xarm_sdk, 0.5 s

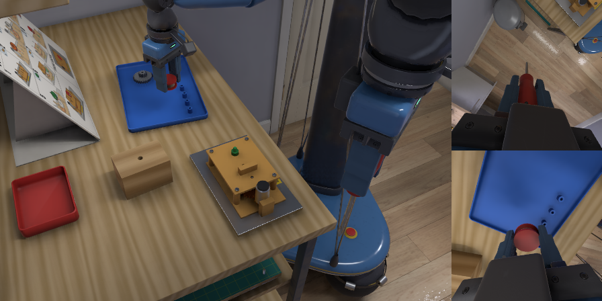R 292 -400 93, -1 -1 -100, -96 28 1, 38. L 695 51 363, 6 -2 -100, -96 26 -7, 27. Base. Camera 1045 14 723, -66 -23 -72, -34 94 0
right.set_servo_cartesian([291.5, -399.8, 93.5, 179.7, -0.6, -106.2])
right.set_gripper_position(346)
left.set_servo_cartesian([694.8, 50.9, 362.5, -176.2, 0.1, -105.2])
left.set_gripper_position(242)
base.move(0.0, 0.0, 0.0)

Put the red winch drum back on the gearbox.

right.set_servo_cartesian([374.6, -273.2, 108.4, 179.8, -0.1, -122.4])
right.set_gripper_position(0)
left.set_servo_cartesian([694.5, 50.9, 362.9, -176.2, 0.1, -105.2])
left.set_gripper_position(3)
base.move(0.0, -0.1, 0.0)
